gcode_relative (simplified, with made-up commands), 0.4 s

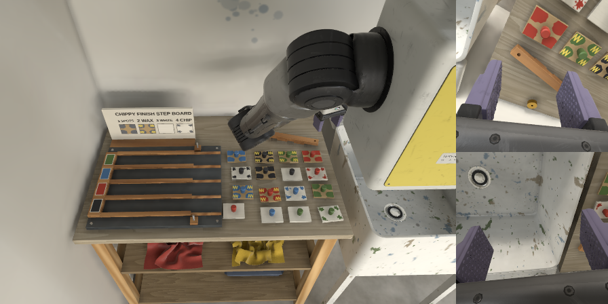R 221 -185 1028, -2 14 -99, -24 96 14, 94. L 410 38 983, 0 0 -100, -33 94 0, 60. Base. Camera -408 394 1743, 67 -2 -74, -2 -100 0

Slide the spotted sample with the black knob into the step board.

T2 G91 G1 X-29.7 Y67.7 Z-35.4 A-0.2 B-0.1 C15.8 S60.0
